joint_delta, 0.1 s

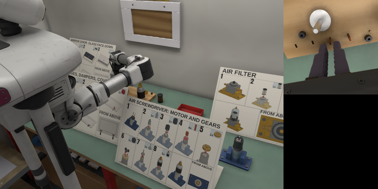R joints 14 94 -103 86 -85 77 66, 749 263 872, 0 0 -100, 8 -100 0, 12. Torso joints 676. Base. Camera -69 -676 1638, 61 58 -55, 65 -76 -9

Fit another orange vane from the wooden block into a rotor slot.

R500494496497498495503500 B500500500
